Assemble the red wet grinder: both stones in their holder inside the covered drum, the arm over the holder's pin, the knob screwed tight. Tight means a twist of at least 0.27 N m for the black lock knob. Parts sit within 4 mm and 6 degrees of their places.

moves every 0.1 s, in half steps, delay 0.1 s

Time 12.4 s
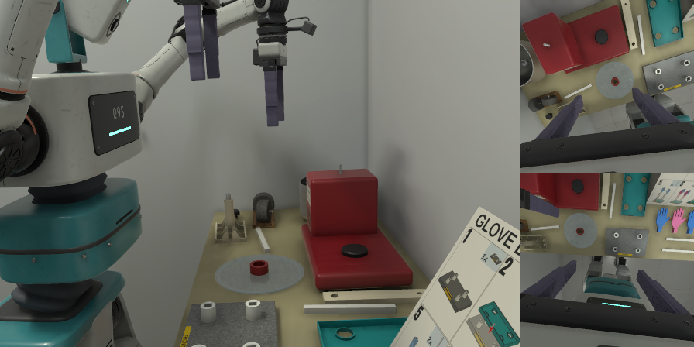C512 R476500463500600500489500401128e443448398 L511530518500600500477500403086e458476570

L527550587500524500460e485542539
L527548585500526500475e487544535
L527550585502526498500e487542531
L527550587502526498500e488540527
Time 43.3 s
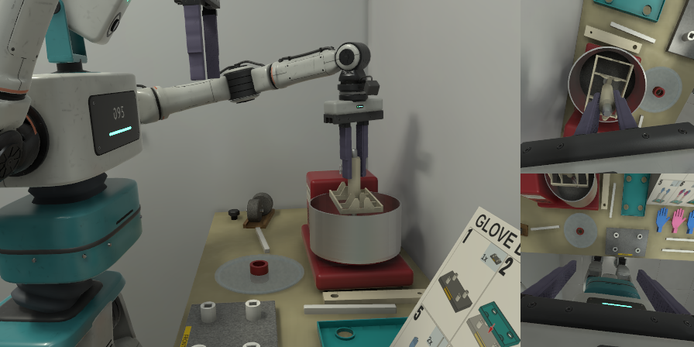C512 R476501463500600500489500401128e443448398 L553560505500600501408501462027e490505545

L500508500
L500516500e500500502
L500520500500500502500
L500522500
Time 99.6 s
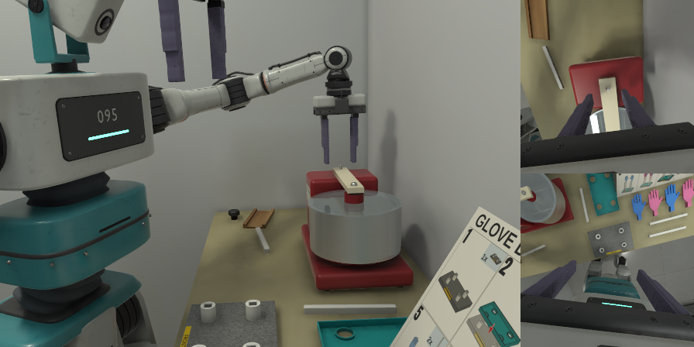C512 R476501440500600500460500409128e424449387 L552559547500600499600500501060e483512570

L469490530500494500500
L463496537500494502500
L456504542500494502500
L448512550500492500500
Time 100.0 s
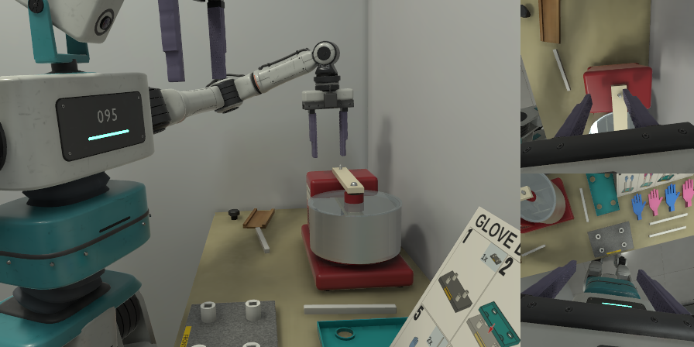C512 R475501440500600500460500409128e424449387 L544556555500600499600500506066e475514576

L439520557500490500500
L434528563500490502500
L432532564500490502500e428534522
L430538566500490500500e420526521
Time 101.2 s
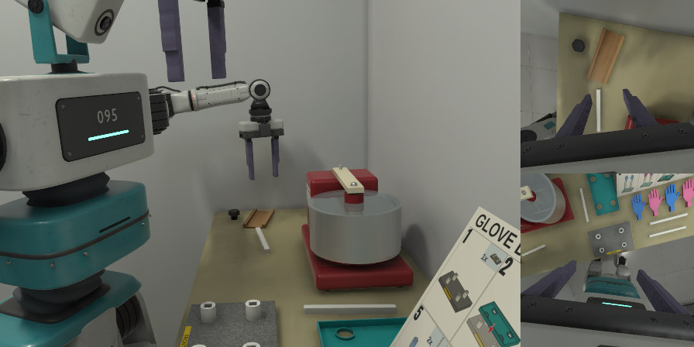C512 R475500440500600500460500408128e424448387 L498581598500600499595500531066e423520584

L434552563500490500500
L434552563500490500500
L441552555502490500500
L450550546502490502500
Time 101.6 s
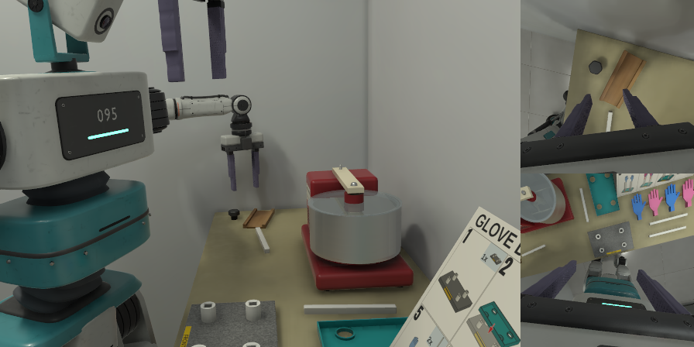C512 R475501440500600500460500409128e424448387 L484593612500600499592500539066e414523582

L463546537500492502500
L476542524500494500500e492518495
L487536513e494520496
L496530506
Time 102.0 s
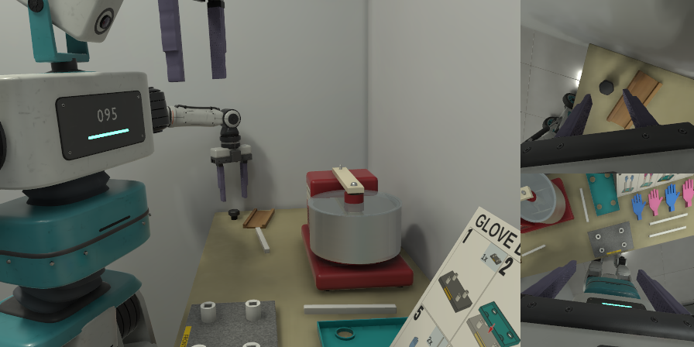C512 R476501440500600500460500409128e424448387 L476603619500600499590500544066e413526581

L500520500
hold
L500502500
hold
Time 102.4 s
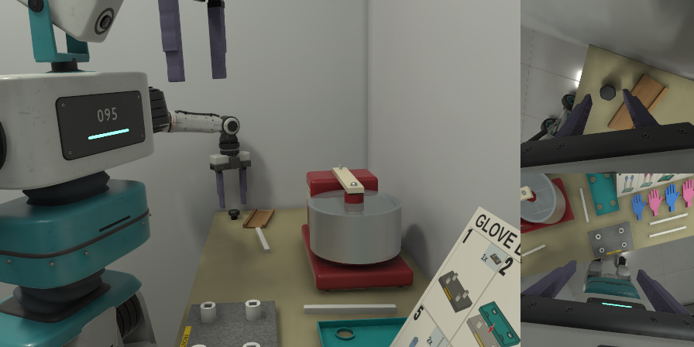C512 R475501440500600500460500409128e424448387 L476607620500600500590500544066e413527581

hold
L502506500
L502516502502500500500
L502526502
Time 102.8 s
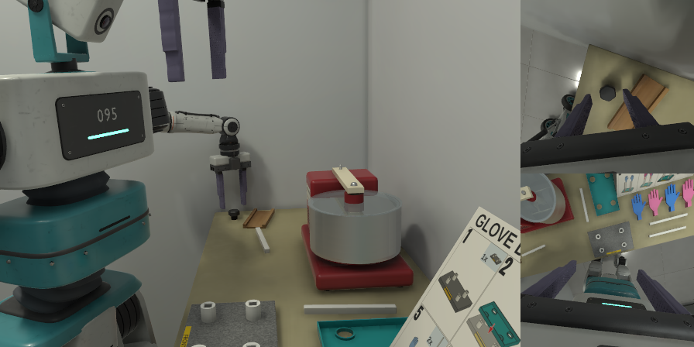C512 R475501440500600500460500409128e424448387 L476608620500600500590500544066e413528581

L500532500
L500528500
L500522500
L500516500
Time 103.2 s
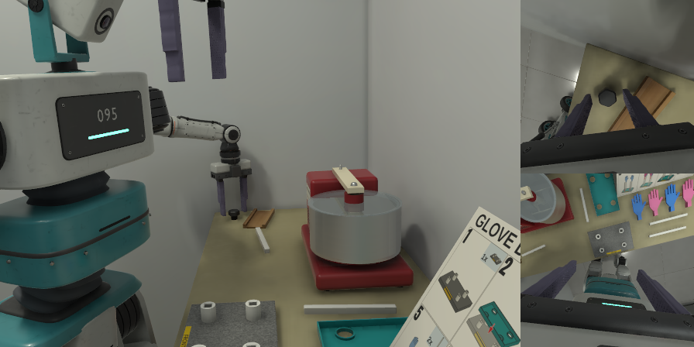C512 R475501440500600500460500409128e424448387 L476615620500600500590500544066e415530581

L500510500500500500460
L500504500500500500460
L500500500500500500460
hold
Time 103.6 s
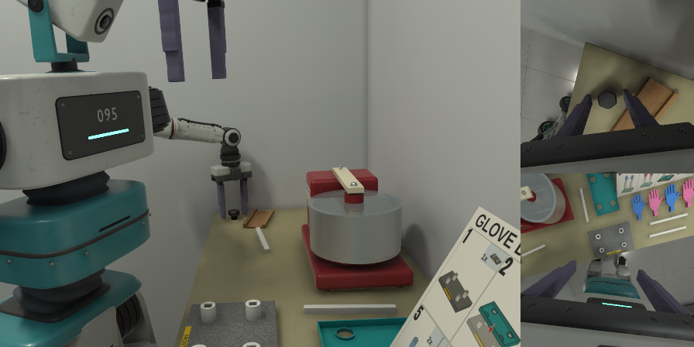C512 R475501440500600500460500409128e424448387 L476616620500600500590500544053e415530581

L500500500500500500460
L500500500500500500490
L500500500500500500490
L500500500500500500490
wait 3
L500492500
L500482500
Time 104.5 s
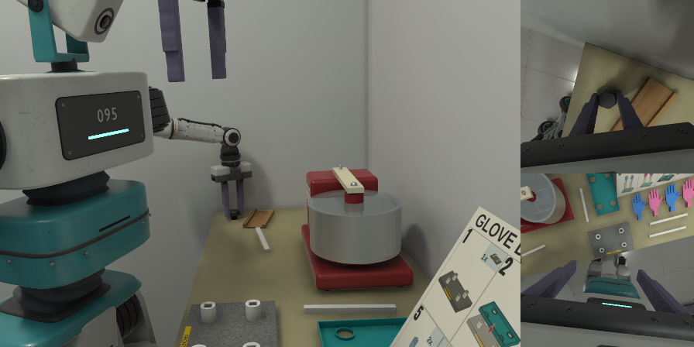C512 R475501440500600500460500409128e424448387 L476616620500600500590500544037e415530581

L500466500
L500450500
L504444496500498500500
L509448491500496500500
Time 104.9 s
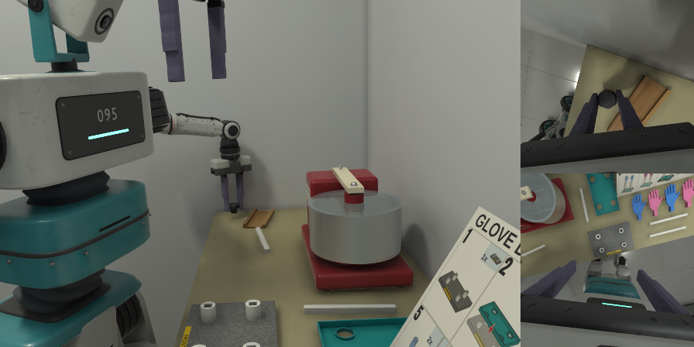C512 R475501440500600500460500409128e424448387 L476609620500600500590500544037e413527581

L515450485e502490502
L522452480500496500500
L530452472
L537450467498496500500
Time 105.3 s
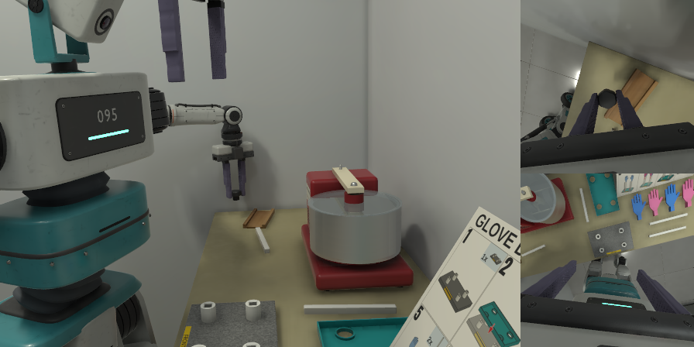C512 R475501440500600500460500409128e424449387 L480596616500600501588500547037e414523582

L543450462498494500500
L548450456500494500500
L556450451500496500500
L559452447500494500500e545494510
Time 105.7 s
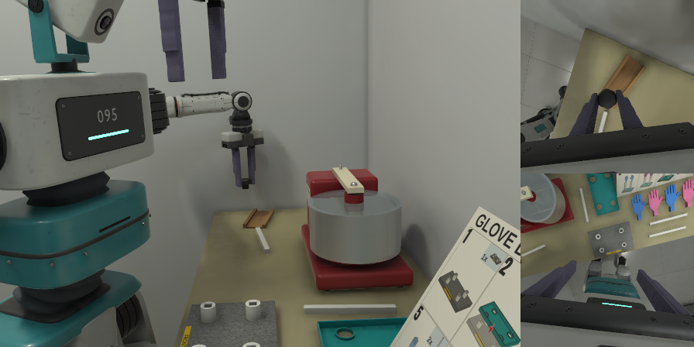C512 R475501440500600500460500409128e424449387 L491584607500600501587500550037e420519584

L563452441500494500500
L570452438498494500500
L572454436498494500500
L572456436500494500500
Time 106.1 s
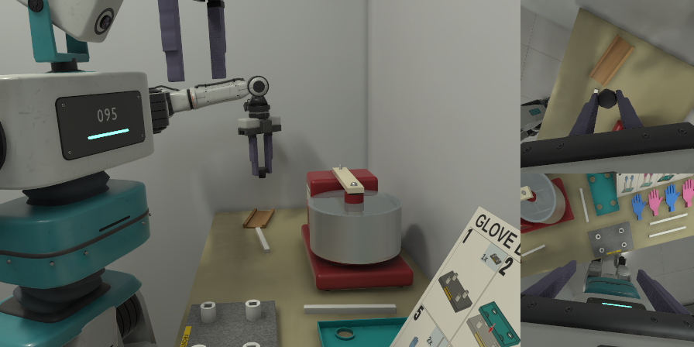C512 R475500440500600500460500409128e424448387 L504575596500600501584500554037e430518585

L572458434500494500500e578498499
L574460434500492500500
L574460434500492500500
L574460434500494500500
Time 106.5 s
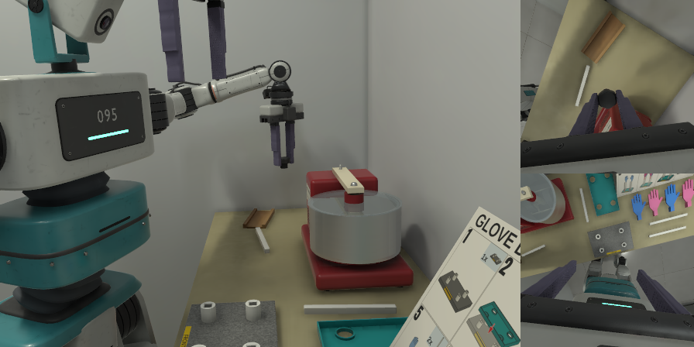C512 R475501440500600500460500409128e424449387 L520565581500600501581500558037e448517585

L574460434500494498500
L576462434500494498500
L576464434500494500500
L572466434500494500500
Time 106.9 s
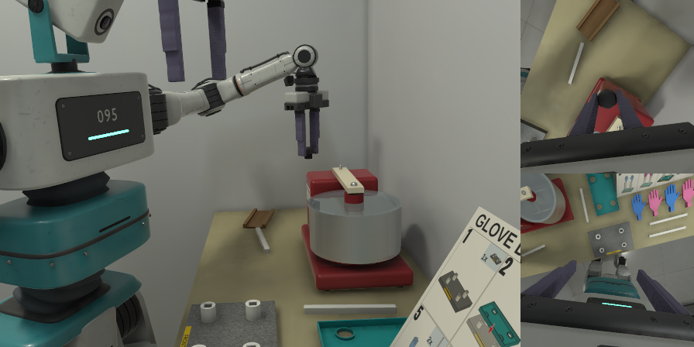C512 R475500440500600500460500409128e424449387 L539555564499600500578500563037e473515576

L561474445500494498500
L546484458
L528494474e524490480
L517500487
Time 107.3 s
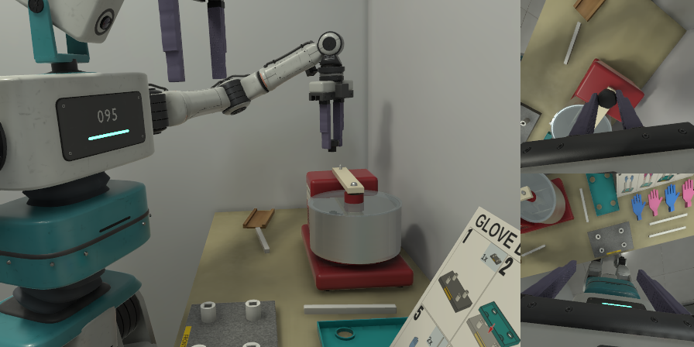C512 R476501440500600500460500409128e424448387 L551550553500600500576500565037e485513569

L506502495
hold
hold
hold
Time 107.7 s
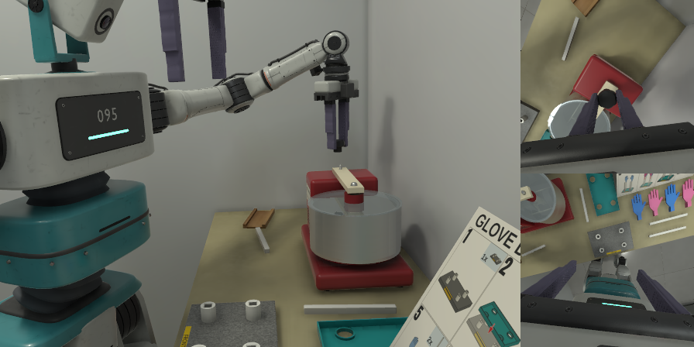C512 R476501440500600500460500409128e424448387 L552550552500600500576500565037e485513568

hold
L502504500
L504508498
L504516494
L505522492
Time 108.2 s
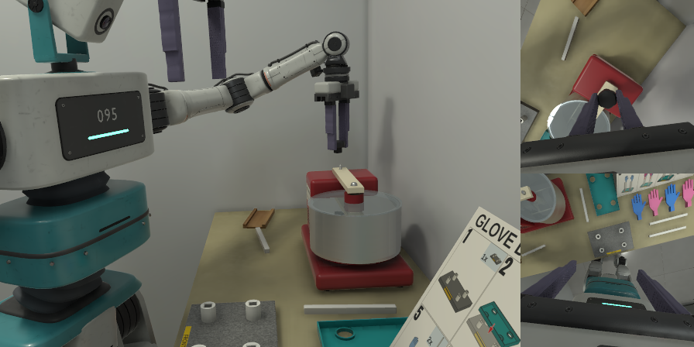C512 R475501440500600500460500409128e424448387 L553551552500600500576500565037e486513568

L504524494500498502500
L504524494
L504520496
L502514500
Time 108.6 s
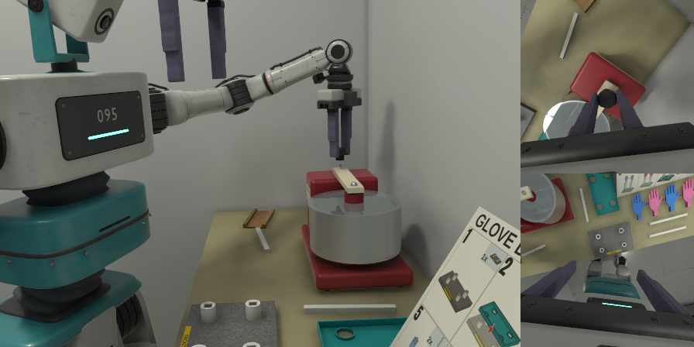C512 R476501440500600500460500409128e424448387 L554557550499600500575501566037e486514568

L500512500
L498512500
L500510500
L500508500
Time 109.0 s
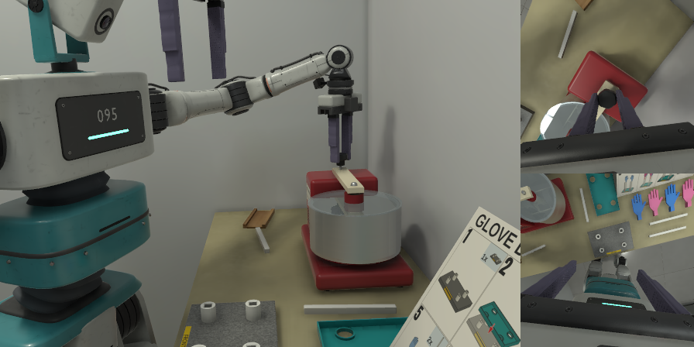C512 R475500440500600500460500409128e424448387 L554560550499600500575500566037e485515569

L500508500
hold
L500502500
hold
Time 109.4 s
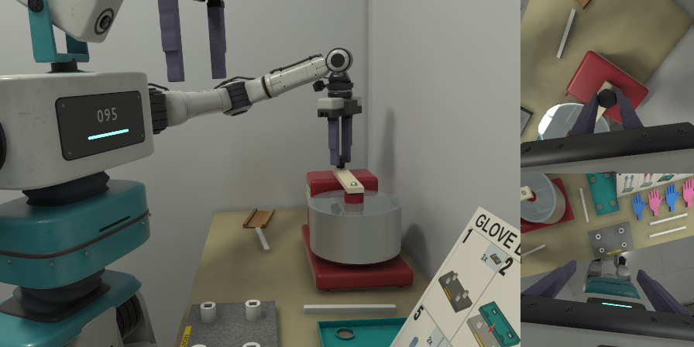C512 R475500440500600500460500409128e424448387 L554561550500600500575500566037e485515569

hold
L500502500500522502500
L500502500500548502500
L500502500500572502500
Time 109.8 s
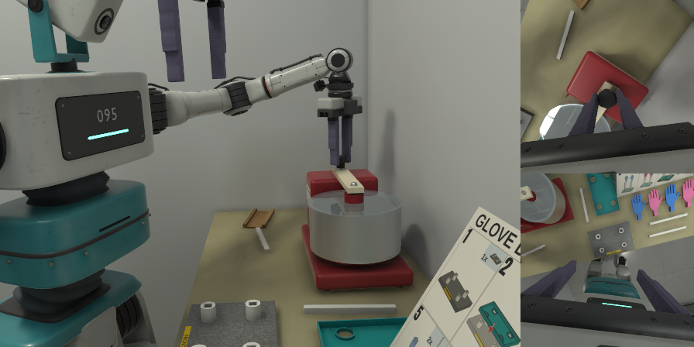C512 R475501440500600500460500409128e424448387 L554561550500600500583500556037e485515569

L500502500500592502500
L500502500500600502500
L500502500500600502500
L500502500500600502500
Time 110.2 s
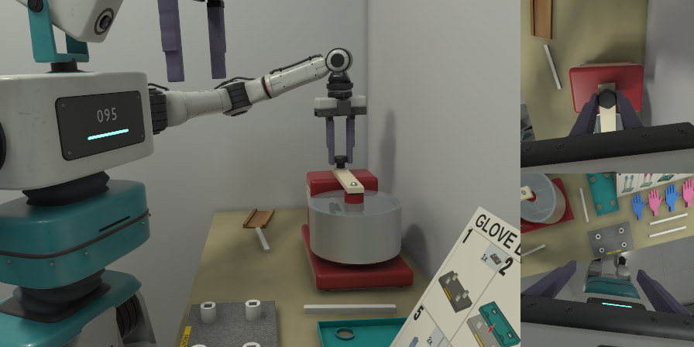C512 R475500440500600500460500409128e424448387 L554561550500600501599500490037e485515569

L500502500500602502500
L500502500500602502500
Re500500500 L500502500502596502500e498494502
L500502500502572500500
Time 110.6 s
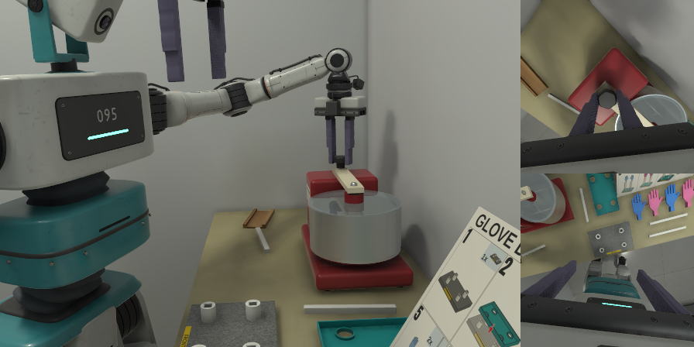C512 R475500440500600500460500409128e424448387 L554561550500600500564500423037e484515569

L500502500502548502500
L500502500502536502500
L502502500502534500500
L500502500502534500500
